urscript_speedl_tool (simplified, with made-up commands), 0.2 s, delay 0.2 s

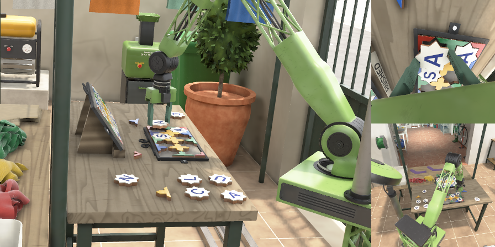R -44 652 2122, 0 100 0, 82 0 57, 68. Base. Camera 699, 3 29 96, 100 -9 0

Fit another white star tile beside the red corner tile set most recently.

speedl(in_tool([0.001, 0.000, 0.035, 0.00, 0.00, 0.00]), a=5)
rq_move(119)
set_base([0.000, 0.000, 0.00])
